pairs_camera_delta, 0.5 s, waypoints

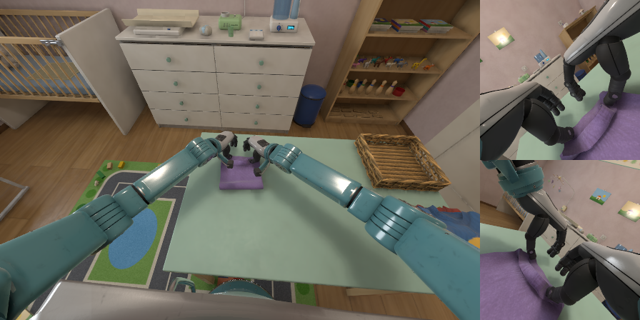R 36 -22 727, -27 37 89, -36 -89 26, 36, tips 15 21 124, 21 72 125, 4 72 125. L -32 -40 742, 21 38 90, -29 90 -32, 36, tips 15 -21 124, 21 -73 125, 4 -72 125. Base. Camera 1374, 0 -61 -79

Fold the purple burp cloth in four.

R: position x=-3 y=-4 z=+3 thumb thumb_x=+0 thumb_y=+0 thumb_z=+0 index index_x=+0 index_y=+0 index_z=+0 middle middle_x=+0 middle_y=+1 middle_z=-1 | L: position x=-4 y=-14 z=-3 rotation rx=+0.0 ry=+0.0 rz=-0.1 thumb thumb_x=+0 thumb_y=+0 thumb_z=+0 middle middle_x=+0 middle_y=+0 middle_z=+0 | base forward=+0 left=+0 turn_left=+0.0
